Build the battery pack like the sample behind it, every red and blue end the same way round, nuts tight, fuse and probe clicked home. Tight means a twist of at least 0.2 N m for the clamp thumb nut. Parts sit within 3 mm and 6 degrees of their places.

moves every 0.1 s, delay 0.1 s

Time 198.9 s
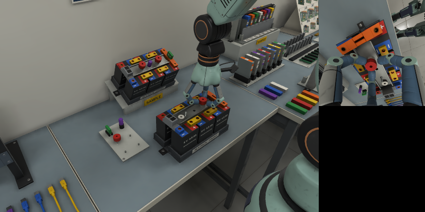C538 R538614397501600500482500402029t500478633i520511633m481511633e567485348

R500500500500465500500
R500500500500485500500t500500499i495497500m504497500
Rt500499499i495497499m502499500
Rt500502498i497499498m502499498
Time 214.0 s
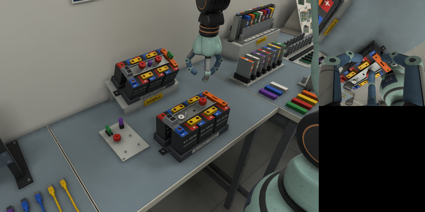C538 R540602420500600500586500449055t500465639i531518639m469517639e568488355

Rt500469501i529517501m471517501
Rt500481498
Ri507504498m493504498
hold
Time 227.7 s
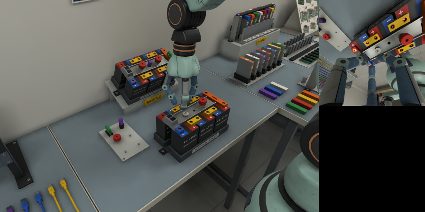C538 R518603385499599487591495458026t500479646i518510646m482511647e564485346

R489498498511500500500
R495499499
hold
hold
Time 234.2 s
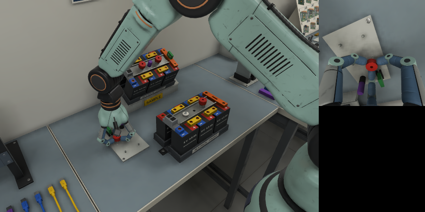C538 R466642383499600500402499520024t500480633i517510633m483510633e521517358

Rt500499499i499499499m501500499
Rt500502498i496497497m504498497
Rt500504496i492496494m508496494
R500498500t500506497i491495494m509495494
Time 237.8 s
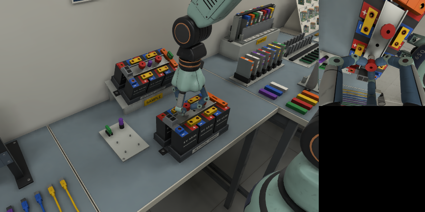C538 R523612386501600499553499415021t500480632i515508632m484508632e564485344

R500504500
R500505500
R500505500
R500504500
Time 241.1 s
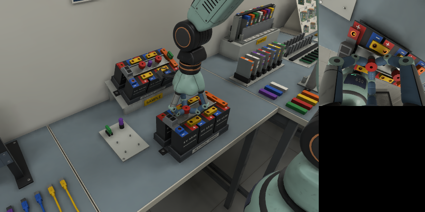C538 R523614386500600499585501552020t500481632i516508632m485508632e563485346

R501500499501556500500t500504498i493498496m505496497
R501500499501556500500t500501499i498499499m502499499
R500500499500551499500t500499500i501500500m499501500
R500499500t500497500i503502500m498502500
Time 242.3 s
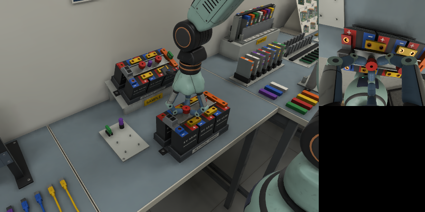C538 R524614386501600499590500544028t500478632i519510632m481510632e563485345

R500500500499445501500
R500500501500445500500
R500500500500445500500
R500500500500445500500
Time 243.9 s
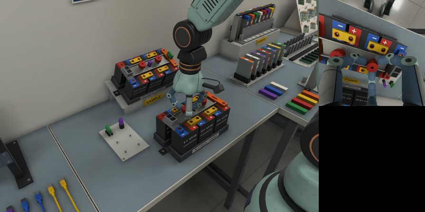C538 R524614386500600499417500444029t500478633i520511633m481511633e563485345

R500500500500444500500
R500500500500445501500
R500500500500446501500
R500500500500446500500
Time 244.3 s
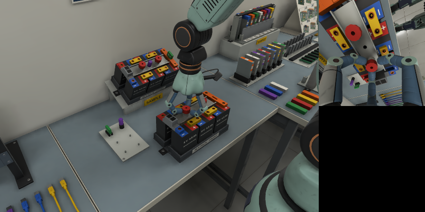C538 R524614386500600499485499401029t500478633i520511633m481511633e563485345

R500500500500449500500t500505500i495498500m505497500
R500500500500466500500
R500500500500485500500t500505500i495498500m505497500
Rt500499499i495497500m500500499
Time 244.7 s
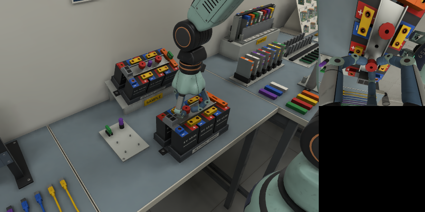C538 R524614386501600499550499414023t500480633i517509633m483510634e563485346

Rt500500498i499499499m502499498
Rt500503497i496498497m506497496
Rt500507497i494497495m509495495
R500500500500504500500
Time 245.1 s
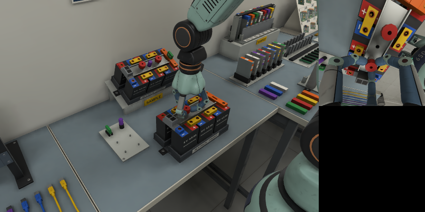C538 R524614386501600499554499416021t500480632i515508632m483509633e563485346

R500500500500523500500t500505498
R500500500500544500500
R500500500500554500500t500505497
R500500500500556500500t500506497i493497496m508494495
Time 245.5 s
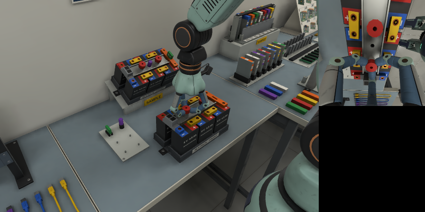C538 R524614386500600499513499401020t500481633i515508632m484510633e563485346

R500500500500556499500i492497495m509493494
R500499500500556499500i491496495
R500499500500555499500m509492494
R501500501500556500500i491496494
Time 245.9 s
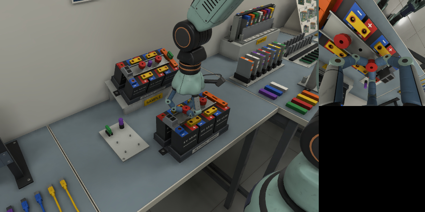C538 R523614386501600499435499424020t500482632i515508632m484510633e563485346

R501500501501557500500t500506496
R501500501500557499500
R501500501500556500500
R501499501500557500500
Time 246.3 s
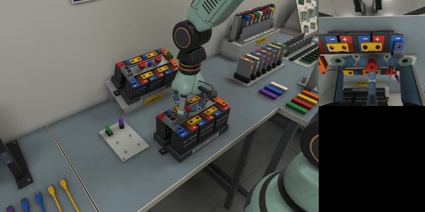C538 R523614386501600499400501497020t500482632i515508632m484510633e563485346

R501499501500557500500
R502500501500556499500
R502500501500556499500
R502499500500556500500
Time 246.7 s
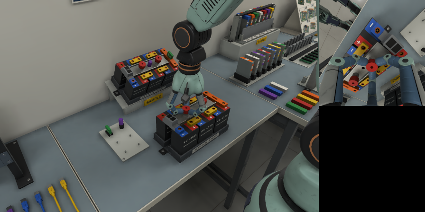C538 R523614386501600499431501572020t500482632i516508632m485510633e563485346

R502499500500557500500
R502499500500557500500
R502499500500556499500t500506497i489496493
R502499500500556499500
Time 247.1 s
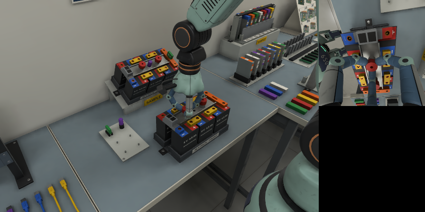C538 R523614386500600499507501600020t500482632i516508632m485510633e563485346

R502499500500557500500
R502499499500557500500
R502499499500556500500
R502499499500556499500i489498493m507492494
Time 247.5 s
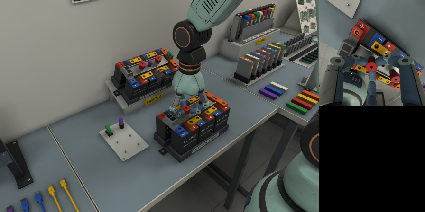C538 R523614386500600499579501562020t500481633i516507632m485509633e563486346

R502499499500557499500
R501499499500557499500t500505497i492498495m506494496
R501499499501556500500t500502499i497499499m502498499
R501499499501548500500t500499500i501500500m500501500
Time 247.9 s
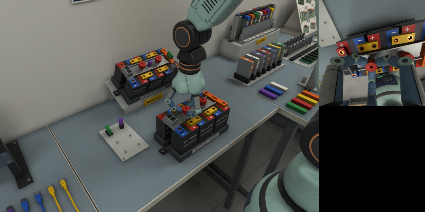C538 R523614386501600499598499482020t500481633i515508632m484509633e563486346

R501499499500510500500t500497500i503502500m498502500
R500500499500469500500t500496500i503502500m497502500
R500500500500448500500
R500500500500444500500t500499499i502501500m498501499
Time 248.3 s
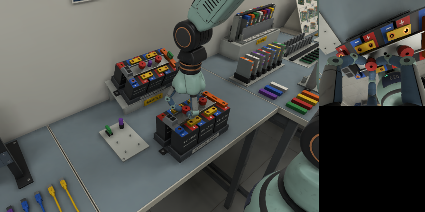C538 R524614386500600499599500486027t500477633i518509632m482511633e563485345

R500500500500444500500i501501500
R500500500499444500500i501502500
R500500500499444500500t500501500
R500500500500444501500
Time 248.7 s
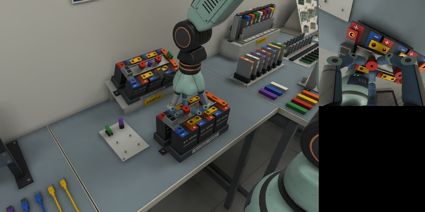C538 R524614386501600499577500563029t500477632i519510632m481512632e563485346

R500500500500444501500
R500500500500444500500
R500500500500443500500
R500500500499444500500
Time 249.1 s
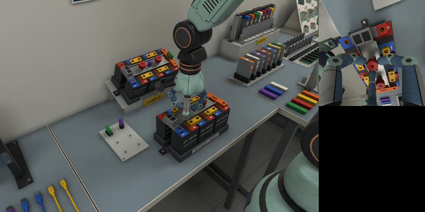C538 R524614386501600499505501600029t500478632i520511633m481512632e563485345

R500500500499444500500
R500500501500444501500
R500500501500444501500
R500500500500445500500
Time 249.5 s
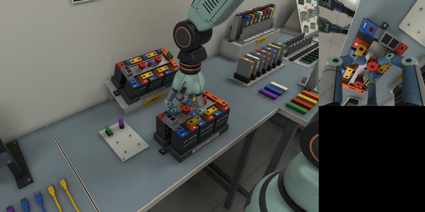C538 R524614386500600499429501570029t500478632i520511633m481512632e563485345

R500500499500445500500
R500500500500444500500
R500500500500443500500
R500500500499444500500
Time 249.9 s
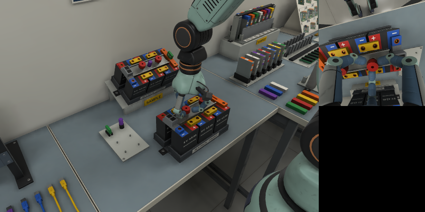C538 R524614386500600499400500495029t500478632i520511633m481512632e563485345

R500500500499444500500
R500500500500444501500
R500500500500444501500
R500500500500444500500
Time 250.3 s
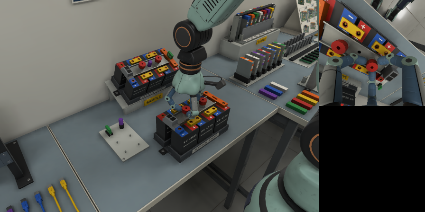C538 R524614386500600499437499422029t500478632i520511633m481512632e563485346

R500500500500445500500
R500500500500444501500
R500500500500444501500
R500500500500448500500t500505500i496498500m504497500
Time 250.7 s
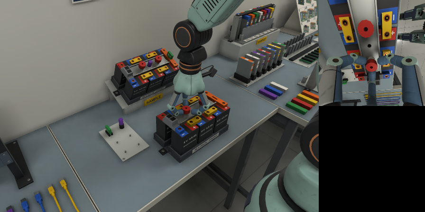C538 R524614386500600499514499401029t500478632i520511633m481512632e563485346

R500500500500466500500
R500500500500485500500i496498500m504497500
Rt500498500i496498500m499500500
Ri496498500m500500499
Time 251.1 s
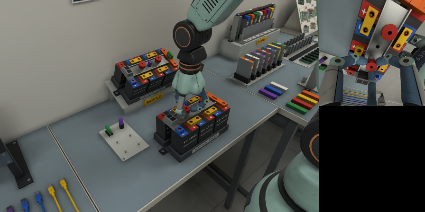C538 R524614386501600499554499416023t500480633i516509633m482510633e563485346

Rt500500499i499500500m502499499
Rt500504498i497498497m506497497
R500500500500504500500t500505498i497498497
R500500500500523500500i496498497m506497497
R500500500500544500500t500504498i495498497m506497497
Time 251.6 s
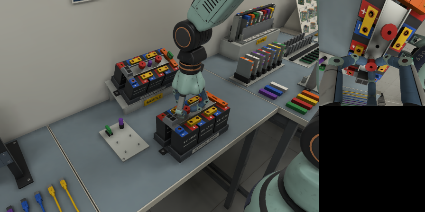C538 R524614386501600499552499415022t500480632i515508632m483510633e563485346

R500500500500554500500t500505497i494497496m507496496
R500500500500556500500i493497495m507495495
R500500500500556499500t500506497i492497495m508494495
R501499500500557499500i491496495m509493494
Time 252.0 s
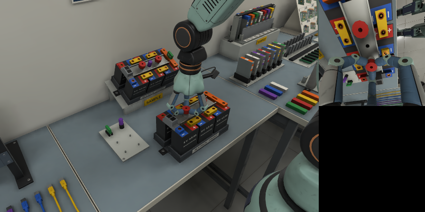C538 R523614386500600499482499402021t500481632i515508632m484510632e563485346

R501499501500556499500
R501499501500556500500
R501499500500556500500
R501500501500557500500
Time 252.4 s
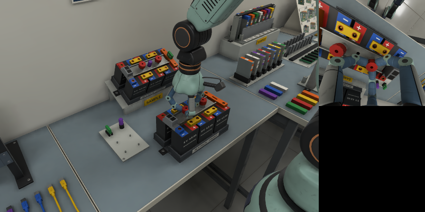C538 R523614386500600499415500447020t500482632i514508632m484510632e563485346

R501500501500556499500
R501499501500557499500
R501499501500556500500
R502499500500556500500
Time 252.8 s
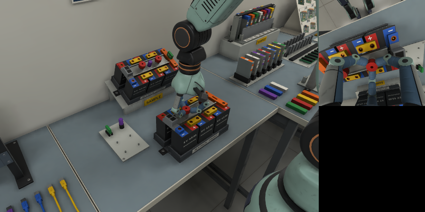C538 R523614386501600499404501528020t500482632i515508632m484510632e563486346

R502500500500556499500
R502500500500556499500i490497494
R502499500500556500500
R502499500501557500500
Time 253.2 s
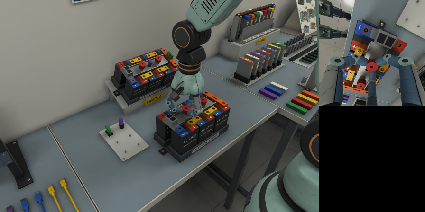C538 R523614386501600499456501590020t500482632i515508632m485510632e563486346

R502499500500556499500
R502499500500556499500
R502499500500556500500
R502499499501556500500
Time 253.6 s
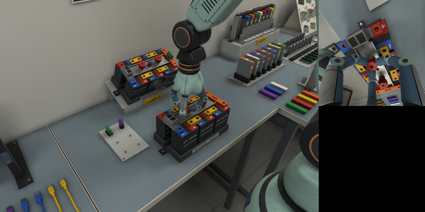C538 R523614386501600499538501593020t500481632i515508632m485509632e563486346

R502499499500556500500
R501499499500556500500
R501499499500556499500
R501499499500556499500t500505497i492498496m506496496
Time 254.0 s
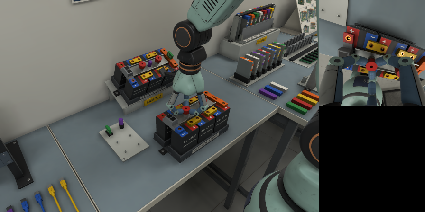C538 R523614386500600499594500534020t500481632i515508632m485509632e563485346

R501499500500556500500t500502499i497499499m502499499
R501499500500549500500t500499500i501500500m499500500
R501499499500511500500t500497500i503502500m498501500
R501500500500468500500t500497500i503502500m498501500
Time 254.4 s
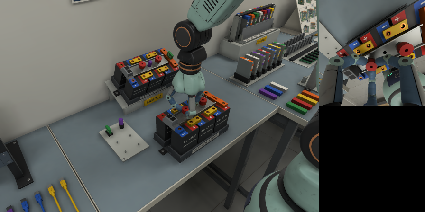C538 R524614386500600499590499456022t500480633i516508633m483510633e563485346

R500500500500448500500m498501499
R500500500500444500500i502501500
R500500500500444501500i501501500
R500500500500444501500i501501500
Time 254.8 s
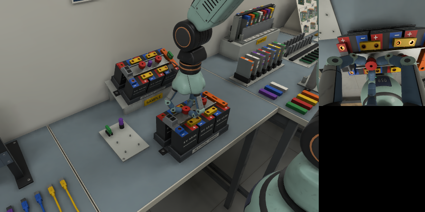C538 R524614386501600499599499517028t500477633i518510633m481511632e563485346

R500500500500444500500t500501500
R500500500500444500500m500500501
R500500500499444500500
R500500500499444500500
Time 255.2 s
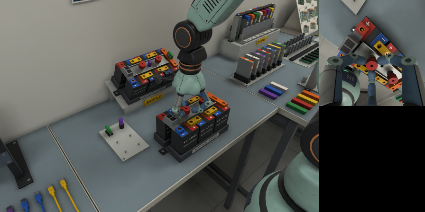C538 R524614386501600499554500584028t500478633i519511633m481511632e563485345

R500500500500444501500
R500500500500444501500
R500500500500444500500
R500500500500445500500
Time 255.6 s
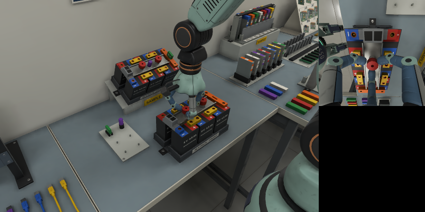C538 R524614386500600499473501596028t500478633i519511633m481511633e563485345

R500500500499444500500
R500500500499444500500
R500500500500445501500
R500500500500445501500
